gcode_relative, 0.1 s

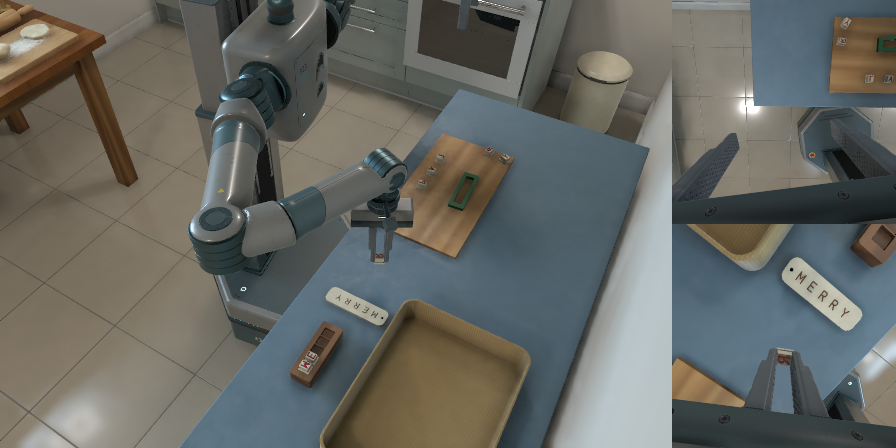R 447 -368 877, 0 1 -100, -94 -34 -1, 19. L 448 342 1112, 0 0 -100, 0 -100 0, 128. Base. Camera 678 -1167 1890, -26 62 -74, 93 37 -1

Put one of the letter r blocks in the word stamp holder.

T1 G91 G1 X-4.2 Y-22.9 Z0.1 A0.0 B0.0 C-2.5 S9.8
